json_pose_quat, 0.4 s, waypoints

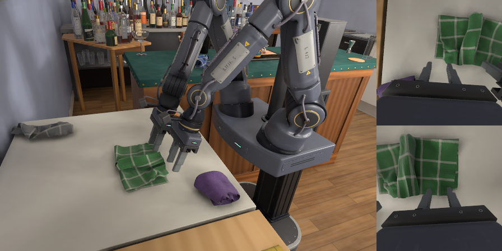R 483 -26 808, 34 0 -94, 0 -100 0, 38. L 469 134 837, 34 0 -94, 0 -100 0, 38. Base. Camera 685 681 1301, -37 -79 -49, -91 40 4
{"right": {"position": [0.483, -0.026, 0.808], "rotation": [0.000, 0.985, 0.001, 0.173], "gripper": 0.038}, "left": {"position": [0.469, 0.134, 0.837], "rotation": [0.000, -0.985, -0.001, -0.175], "gripper": 0.038}, "base": [0.000, 0.000, 0.000]}

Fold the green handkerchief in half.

{"right": {"position": [0.482, -0.027, 0.796]}, "left": {"position": [0.469, 0.135, 0.837]}}
